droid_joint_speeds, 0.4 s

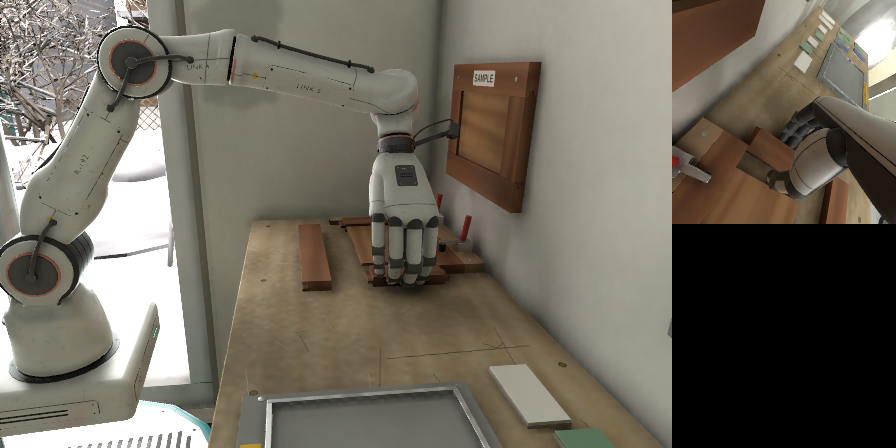R joints -1 24 79 -54 96 72, 664 -69 32, 2 21 -98, -9 -97 -21, 56, tips 22 28 177, 30 106 178, 5 105 178, -18 105 173, -39 106 155. Torso joints 194. Camera 383 -781 356, 19 93 -32, 98 -20 0

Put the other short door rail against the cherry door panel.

[-0.11, 0.02, -0.03, 0.00, 0.06, 0.07, 0.59, 0.000, 0.006, 0.000, 0.000, 0.000, 0.000, 0.000, 0.000, 0.000, 0.000, 0.000, 0.000, 0.000, 0.000, 0.000, 0.000]
